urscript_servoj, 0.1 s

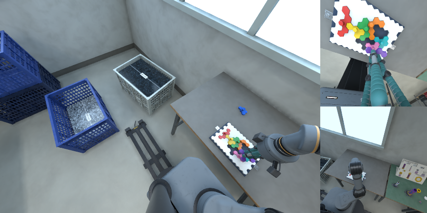R joints 47 -79 9 133 -13 45 -45, 380 17 886, 0 -1 -100, 92 -39 1, 12. Torso joints 686. Base. Camera -19 223 1503, 30 40 -86, 80 -60 0
servoj([0.8120, -1.3795, 0.1533, 2.3152, -0.2245, 0.7900, -0.7938])
rq_move(231)
set_torso([0.686])
set_base([0.000, 0.000, 0.0000])

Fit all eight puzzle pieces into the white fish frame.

servoj([0.7512, -1.3995, 0.1970, 2.2865, -0.1999, 0.7642, -0.8659])
rq_move(255)
